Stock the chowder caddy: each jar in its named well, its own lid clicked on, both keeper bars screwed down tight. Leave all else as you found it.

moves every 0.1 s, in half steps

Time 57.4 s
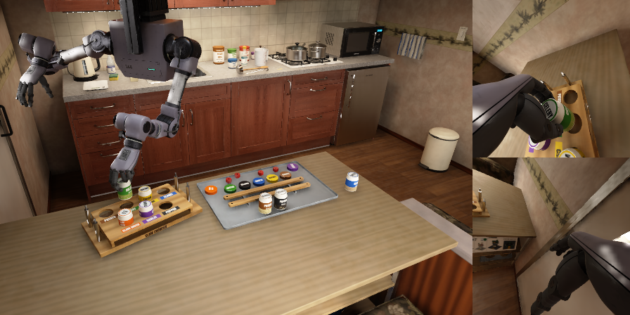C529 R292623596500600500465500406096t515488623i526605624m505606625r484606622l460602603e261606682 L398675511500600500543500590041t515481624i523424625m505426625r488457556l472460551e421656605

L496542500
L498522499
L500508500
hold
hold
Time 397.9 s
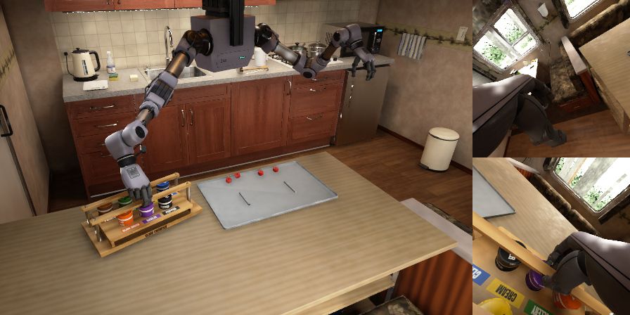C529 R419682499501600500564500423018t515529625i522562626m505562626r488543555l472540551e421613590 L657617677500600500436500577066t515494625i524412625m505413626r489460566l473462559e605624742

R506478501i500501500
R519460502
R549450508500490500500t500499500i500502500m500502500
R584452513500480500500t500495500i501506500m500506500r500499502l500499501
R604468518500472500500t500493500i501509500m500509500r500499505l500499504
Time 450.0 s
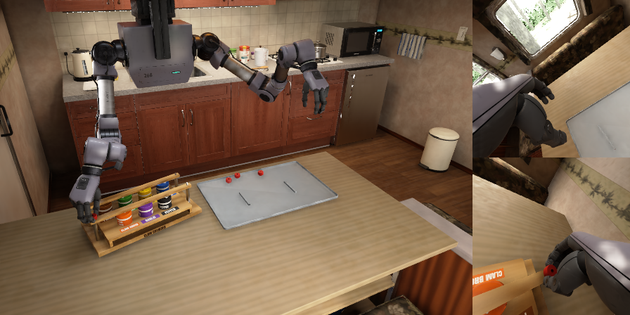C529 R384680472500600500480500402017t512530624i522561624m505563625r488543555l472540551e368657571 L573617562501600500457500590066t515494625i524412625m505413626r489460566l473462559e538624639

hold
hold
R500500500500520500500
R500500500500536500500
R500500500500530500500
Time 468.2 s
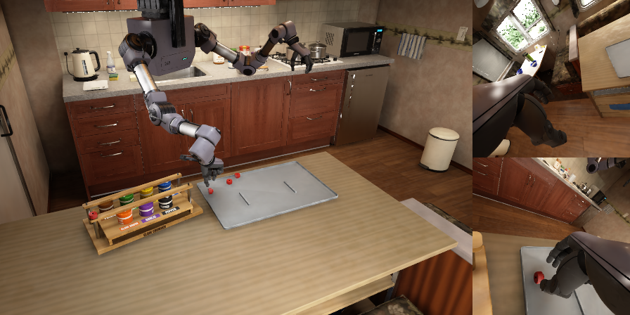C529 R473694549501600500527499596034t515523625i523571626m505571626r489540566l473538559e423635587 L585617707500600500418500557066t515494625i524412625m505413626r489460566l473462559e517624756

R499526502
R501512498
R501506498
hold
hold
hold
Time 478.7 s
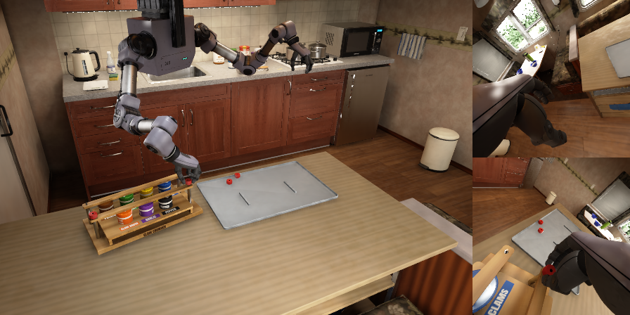C529 R454678526500600499591500542017t516531624i522563625m505564625r488543556l472540551e385637577 L585617707500600500418500557066t515494625i524412625m505413626r489460566l473462559e517624756

R497502501500612500500t502521493i499489496
R498502499498610499500
R498502499498610499500t501522492i499487496m500487494
R498502499498612499500
R496502498498612499500t501524491m500486494
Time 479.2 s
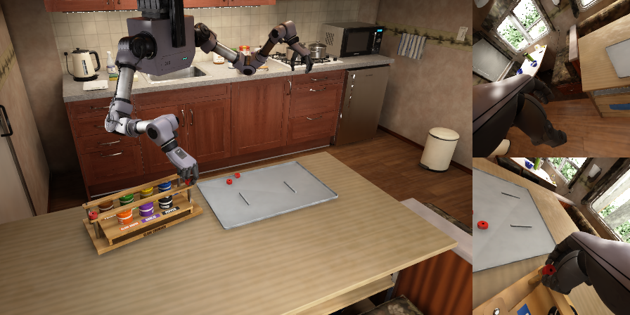C529 R455678526500600499585500448017t516531624i522563626m505564625r488543556l472540551e375648591 L585617707500600500418500557066t515494625i524412625m505413626r489460566l473462559e517624756

R496502498499614502500
R496502498499612502500
R496502498499614502500t501523491
R496502500498610504500
R496502500500612504500
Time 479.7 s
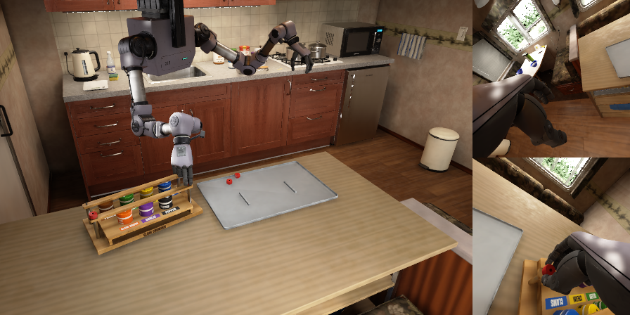C529 R455678526501600500513500401017t516531624i522563626m505563625r488543556l472540551e399656606 L585617707501600500418500557066t515494625i524412625m505413626r489460566l473462559e517624756

R496502500500608504500t500517494i499490497m500490496
R496502500501596503500t500506499i500497499m500497499
R495502502501574503500t500501500i500501500m500501500
R495500502501546503500t500500499
R496502503501516503500t500500499i500501500m500501500
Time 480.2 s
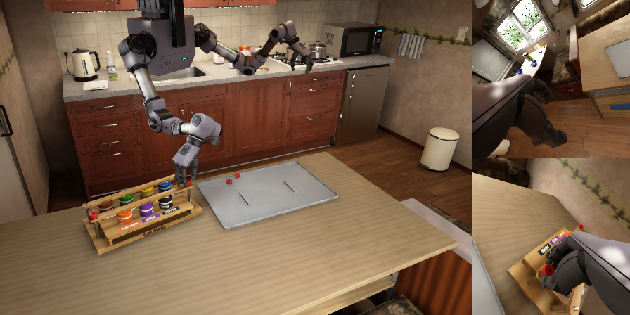C529 R455678526500600500438500422021t516528625i522564626m505564625r488543556l472540551e417649604 L585617707501600500418500557066t515494625i524412625m505413626r489460566l473462559e517624756

R496502503501480503500i500501500m500501500
R497502501502448501500t500499500i500503500m500504500
R497502501500418500500t499496500i501506499m500506500r500499503l500499502
R498500499500398500500t498495500m500504500r500499505l500499504
R498500499500390500500i500503499r500499505l501498505
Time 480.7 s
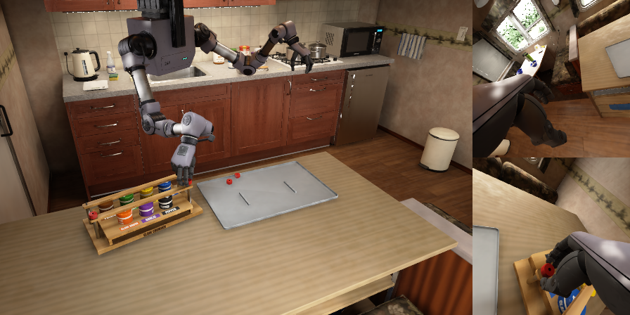C529 R454679526499600500479499402030t516524624i523570625m505569625r488542558l473539553e405655607 L585617707500600500418500557066t515494625i524412625m505413626r489460566l473462559e517624756

R500498500501386498500t499499500r500499505l500499505
R500500500501390498500i500499500r500499505l500499504
R500498500501386498500r500499504l500500503
R500498500501386498500r500499503
R502498501501388498500
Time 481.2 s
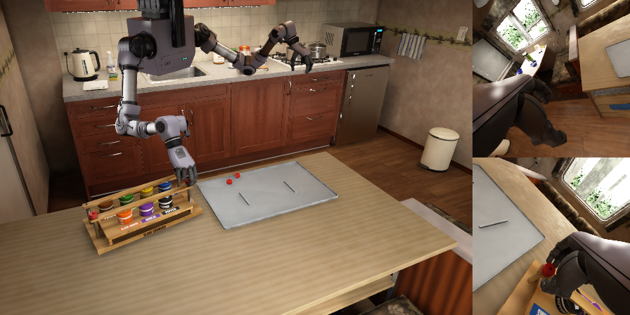C529 R454679526498600499571500429032t515523624i523570625m505569625r489541565l473538559e379652596 L585617707500600500418500557066t515494625i524412625m505413626r489460566l473462559e517624756

R502498501501390498500m500501500
R500498500502390496500
R499496497502388496500
R501496498502386496500
R503496499501386498500
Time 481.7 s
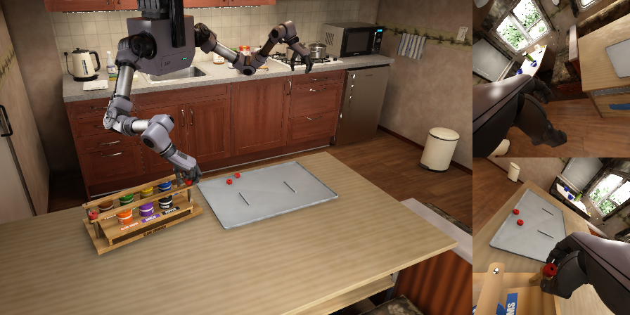C529 R454679526500600499598501518032t515523624i523570625m505570625r489540566l473538559e378640580 L585617707500600500418500557066t515494625i524412625m505413626r489460566l473462559e517624756

R502498501503390499500t500501500m500499500
R502496501503406499500t500505500i500497500m500495500
R504496502503424499500t500508500i499493500m500492500
R501496503500454500500t500509500i499491500m500495500
R502498501500482500500t500503500i500497500m500501500
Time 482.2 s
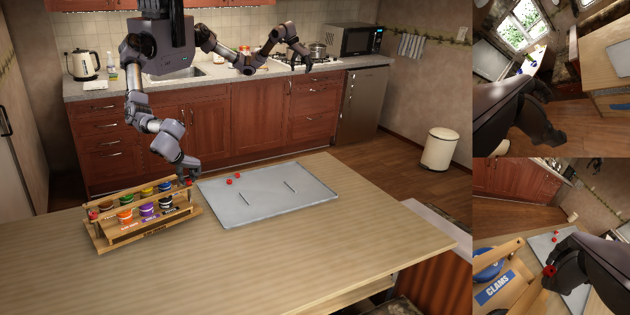C529 R454679526501600500562499578022t515528624i522566625m505565625r489540566l473538559e402631574 L585617707500600500418500557066t515494625i524412625m505413626r489460566l473462559e517624756

R500500500500520500500t500498500i500499500
R500500500500552500500t501510497i500496499m500493498r500500499l500500499
R497502501500580500500t502521493i499490497m500487496r500500497l500500497
R500500500500598500500t503529489i499486495m500484494
R500500500500608500500t503528488i499485494m500484493r500500497
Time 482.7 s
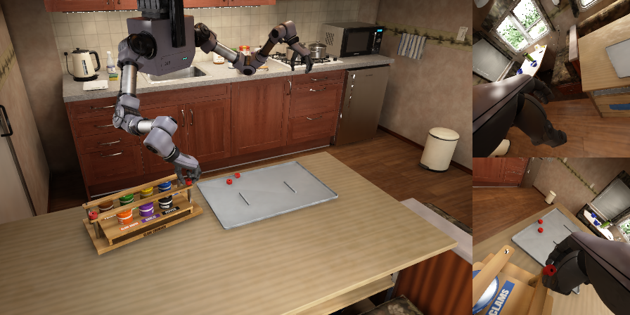C529 R454679526500600499591500541018t515531624i522563625m505565625r489540564l473538557e385638577 L585617707500600500418500557066t515494625i524412625m505413626r489460566l473462559e517624756

R500500500500610500500t503527489i499486495r500500497l500500498
R499500497499612497500l500500498
R499500497499612497500r500500497l500500498
R499500497498612499500r500501497l500501498
R499500497497610501500
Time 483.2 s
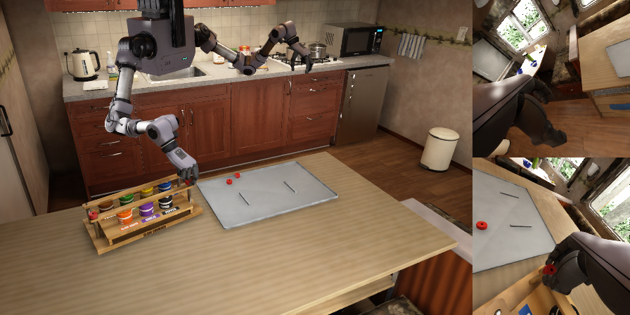C529 R455679527500600500589500455017t515532624i522563625m505565625r489540560l473538554e375649592 L585617707500600500418500557066t515494625i524412625m505413626r489460566l473462559e517624756

R497500496497610501500r500501497l500501498
R497500496499614502500
R496500498499610502500
R495500497498612504500i499485495r500501499l500501499
R495500497498610504500
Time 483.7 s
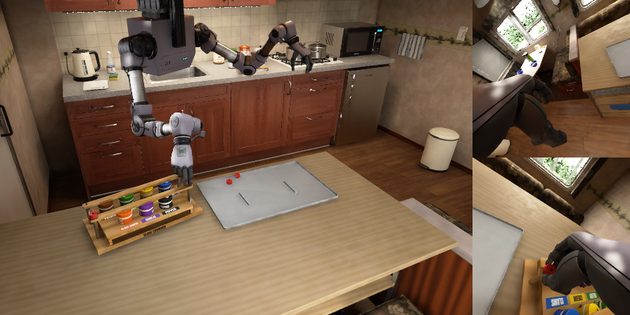C529 R455679526500600500503500400017t517532624i522564625m505564625r488542556l473539552e399656606 L585617707501600500418500557066t515494625i524412625m505413626r489460566l473462559e517624756

R494500499500608504500t500520492i499489496m500488495
R494500499501594503500t500507498i500496499m500496499
R494500499501572503500t499500500i500501500m500501500r500499500l500499501
R494500499499544502500
R496500500499516502500t499501500i500501500m500502500
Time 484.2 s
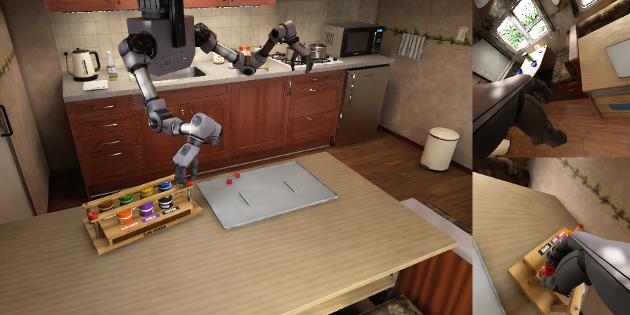C529 R455678526500600500438500422021t517529624i522565625m505565625r488542556l472539552e417650604 L585617707501600500418500557066t515494625i524412625m505413626r489460566l473462559e517624756

R496500500501480503500t500501499i500501500
R498500499502446501500t500499499i500503500m500504500
R498502499502418501500t499496499i500505500m500504500r500499503l500499502
R498502499500398500500t498495500r500499505l500499504
R498500499500388500500i500502500r500499505l500499505
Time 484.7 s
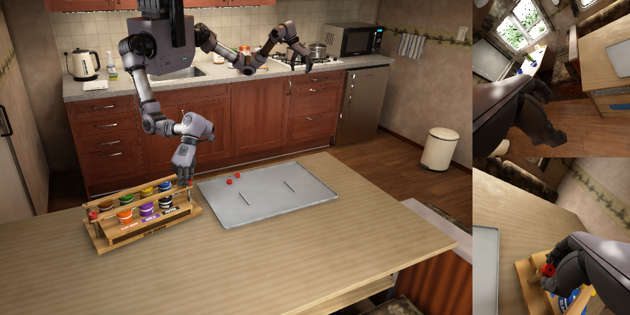C529 R455679527498600500470500405028t516526624i522569625m505569625r488541557l473538553e406655607 L585617707500600500418500557066t515494625i524412625m505413626r489460566l473462559e517624756

R498498499501386498500t499498501r500499506l500500504
R501498498501386498500r500500505l500500503
R501498498499388497500t500501500r500500504l500500502
R500498500499384497500
R500496500501386498500r500500501
